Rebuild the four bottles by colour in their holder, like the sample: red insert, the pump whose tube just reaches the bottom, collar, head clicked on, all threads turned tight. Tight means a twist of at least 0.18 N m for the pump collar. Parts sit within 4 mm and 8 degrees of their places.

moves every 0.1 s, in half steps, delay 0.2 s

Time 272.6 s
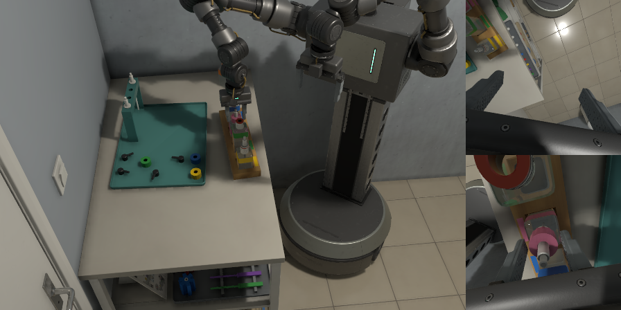C544 R491800606500600500407500464049e460690642 L554722543500600500585500447110e622643567

R500498500500478502500
hold
hold
R500500500500500500484
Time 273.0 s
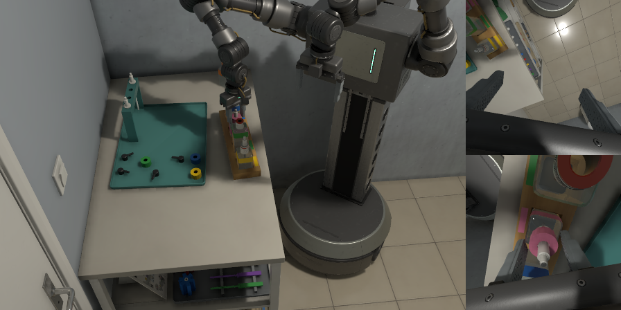C544 R491800606500600500421500439049e460690642 L554722543500600500585500447110e622643567

hold
hold
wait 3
R500500500500508500500
R500502500500546498500e498506504
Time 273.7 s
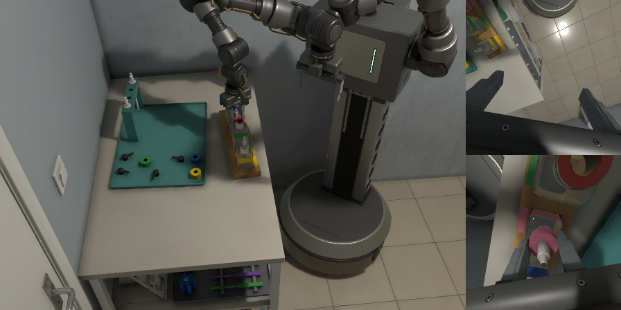C544 R491800606500600500421500439037e460690642 L554722543500600500585500447110e622643567

R500502500500584498500
R502504500500602500500
R502504500500608500500
R500504500500606498500e498504502
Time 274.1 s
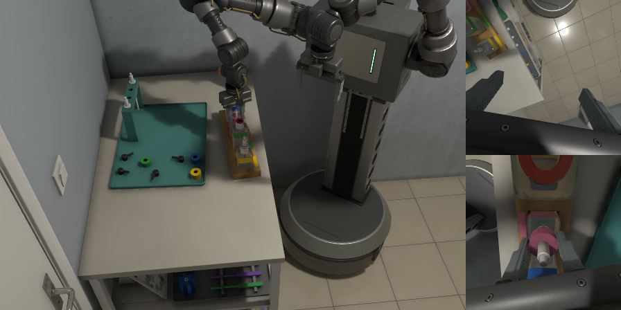C544 R490800606500600500402500478037e460690641 L554722543500600500585500447110e622643567

R500504500500606498500
R500504500500606500500
R500504500500608500500
R500502500500608500500e498504500
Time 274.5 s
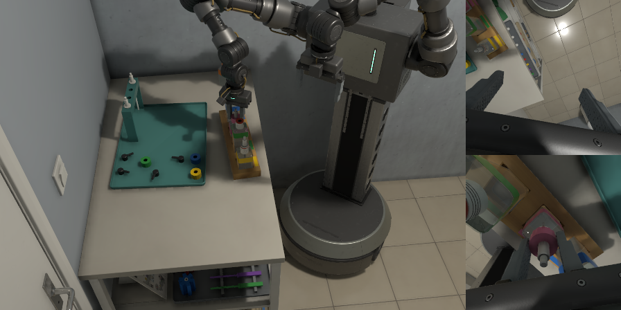C544 R490800606500600500416500554037e461689641 L554722543500600500585500447110e622643567

R500502500500610500500
R500502500498610500500
R500502500500608500500
R502500500500608498500
